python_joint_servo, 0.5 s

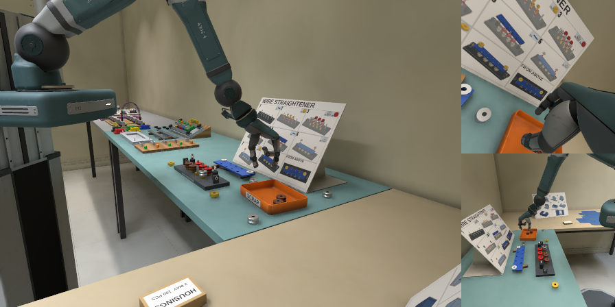R joints -16 49 107 -13 -5, 607 168 93, 2 -5 -100, 94 34 0, 25, tips 15 19 124, 15 75 125, 7 43 74. Torso joints 730. Base. Camera 631 -688 331, -14 96 -24, 99 15 0
arm.servo_j([-0.277, 0.850, 1.869, -0.228, -0.092])
arm.gripper.move(0.025)
arm.move_thumb(0.015, 0.019, 0.124)
arm.move_index(0.015, 0.075, 0.125)
arm.move_middle(0.007, 0.043, 0.074)
torso.move(0.730)
base.move(0.000, 0.000, 0.000)

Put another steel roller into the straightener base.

arm.servo_j([-0.401, 0.928, 1.881, -0.311, -0.002])
arm.gripper.move(0.026)
arm.move_thumb(0.015, 0.018, 0.124)
